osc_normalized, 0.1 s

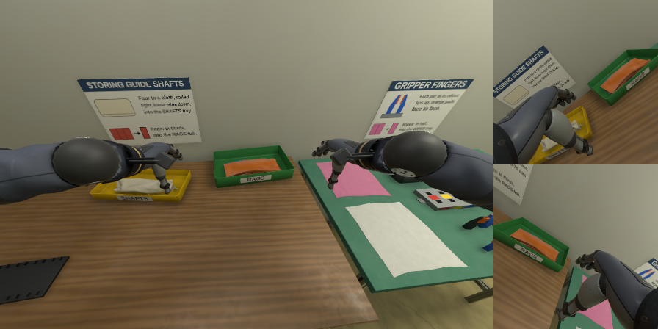R 509 -225 1075, 28 8 -96, 95 11 29, 96, tips 15 -9 124, 21 104 125, 4 103 126, -13 104 121, -28 101 104. L 492 211 1075, 29 -6 -96, -96 2 -29, 96, tips 15 9 124, 21 -102 125, 4 -102 125, -13 -102 122, -27 -100 105. Base. Head 0 38. Camera 136 0 1381, 79 0 -62, 0 -100 0

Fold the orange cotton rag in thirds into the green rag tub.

[-0.063, -0.021, 0.004, 0.000, -0.009, -0.012, -1.00, 0.000, 0.000, 0.000, 0.000, 0.000, 0.000, 0.000, 0.000, 0.000, 0.000, 0.000, 0.000, 0.000, 0.000, 0.000, -0.055, 0.035, 0.005, 0.001, -0.008, -0.004, -1.00, 0.000, 0.000, 0.000, 0.000, -0.006, -0.004, 0.000, 0.000, 0.000, 0.000, 0.000, 0.000, 0.000, 0.000, 0.000, 0.000, 0.000, 0.000, 0.000, 0.000]
